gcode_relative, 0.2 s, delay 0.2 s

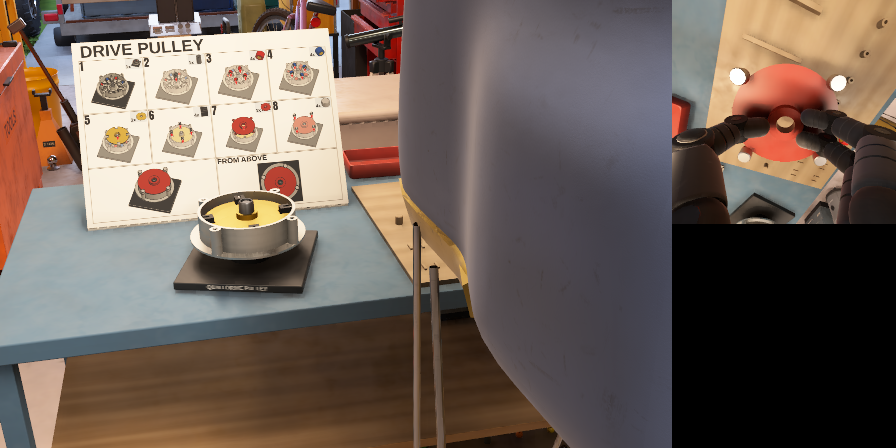R 641 -202 117, -1 0 -100, -97 -23 1, 33, tips 0 -29 159, 15 29 160, -15 26 160. Camera -428 410 534, 87 -26 -42, -30 -95 -2

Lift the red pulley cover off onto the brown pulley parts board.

G91 G1 X13.5 Y-41.3 Z-17.5 A0.1 B0.0 C1.4 S18.8
